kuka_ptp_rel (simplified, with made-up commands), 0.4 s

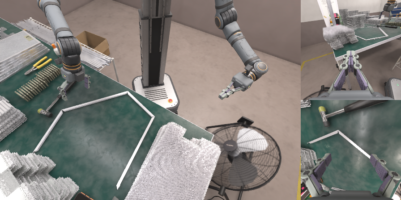R joints -22 73 108 50 -70 -20, 400 -485 864, 15 -24 -96, -67 69 -27, 106. L joints 13 21 62 104 -76 74, 546 176 867, 37 -91 -18, -93 -36 -8, 0. Torso joints 755. Camera 879 -245 1436, -54 13 -83, 20 98 1

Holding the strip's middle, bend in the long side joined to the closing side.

R: PTP_REL {A1 2.03, A2 -13.68, A3 -0.19, A4 -20.34, A5 -4.27, A6 -18.98}
R: GRIP(106.0)
L: PTP_REL {A1 6.89, A2 -9.43, A3 -7.03, A4 -15.80, A5 -6.07, A6 -0.98}
